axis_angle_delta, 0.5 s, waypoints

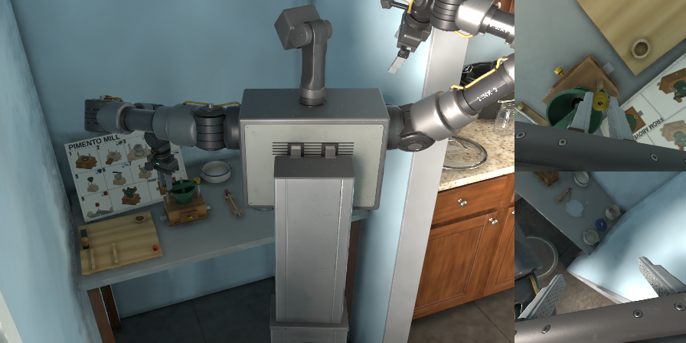R 217 -225 714, 52 20 -83, 85 -22 48, 110. L 402 506 147, 0 0 -100, 52 85 0, 22. Base. Camera -1101 55 1201, 83 6 -55, 6 -100 -3

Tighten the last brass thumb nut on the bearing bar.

right position: 0.0 0.0 0.0
left position: 0.0 0.0 0.0; rotation: 0.00 0.00 -1.00 59.4; gripper: 0.0
base: 0.0 0.0 0.0
